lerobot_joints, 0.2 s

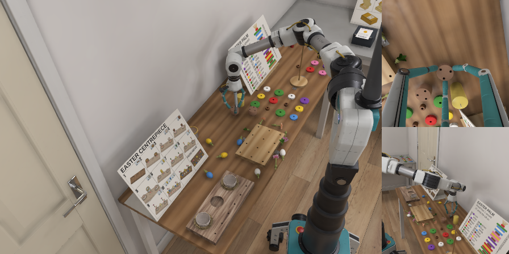R joints 75 71 -98 78 -91 66 -101, 493 -490 44, 0 0 -100, 31 -95 0, 44, tips 0 -29 199, 25 14 199, -24 14 199. Torso joints 401. Base. Camera 242 959 1388, 24 -67 -70, -97 -24 -10
{"j1.pos": 75.2, "j2.pos": 71.3, "j3.pos": -98.5, "j4.pos": 77.8, "j5.pos": -90.5, "j6.pos": 65.9, "j7.pos": -101.3, "grip.pos": 25, "thumb_x.pos": 0.0, "thumb_y.pos": -29.1, "thumb_z.pos": 199.4, "index_x.pos": 24.5, "index_y.pos": 14.1, "index_z.pos": 199.3, "middle_x.pos": -24.0, "middle_y.pos": 13.5, "middle_z.pos": 199.4, "t1.pos": 400.7, "forward.pos": 0.0, "left.pos": 0.0, "turn_left.pos": 0.0}

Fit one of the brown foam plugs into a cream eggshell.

{"j1.pos": 76.2, "j2.pos": 72.0, "j3.pos": -98.1, "j4.pos": 79.0, "j5.pos": -90.8, "j6.pos": 67.3, "j7.pos": -100.7, "grip.pos": 16, "thumb_x.pos": 0.0, "thumb_y.pos": -25.5, "thumb_z.pos": 198.2, "index_x.pos": 20.9, "index_y.pos": 11.8, "index_z.pos": 198.5, "middle_x.pos": -20.5, "middle_y.pos": 11.4, "middle_z.pos": 198.4, "t1.pos": 400.7, "forward.pos": 0.0, "left.pos": 0.0, "turn_left.pos": 0.0}
